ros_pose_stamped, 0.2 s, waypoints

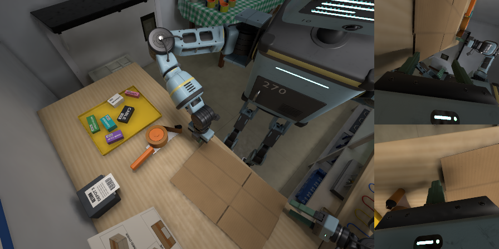R 375 -228 41, -1 0 -100, 13 99 -1, 0. L 435 227 76, -14 -88 -45, -6 -45 89, 80. Base. Camera 709 -77 782, -43 -29 -85, -56 83 0
right_pose: {position: {x: 0.3751, y: -0.2277, z: 0.0414}, orientation: {x: -0.065, y: -0.998, z: 0.002, w: 0.004}}
right_gripper: {position: 0.0000}
left_pose: {position: {x: 0.4346, y: 0.2274, z: 0.0759}, orientation: {x: 0.850, y: -0.060, z: -0.043, w: 0.522}}
left_gripper: {position: 0.0799}
base: {forward: 0.0000, left: 0.0000, turn_left: 0.000}

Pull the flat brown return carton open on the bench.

right_pose: {position: {x: 0.3747, y: -0.2274, z: 0.0377}, orientation: {x: -0.065, y: -0.998, z: 0.003, w: 0.004}}
right_gripper: {position: 0.0003}
left_pose: {position: {x: 0.4330, y: 0.2255, z: 0.0729}, orientation: {x: 0.850, y: -0.058, z: -0.042, w: 0.522}}
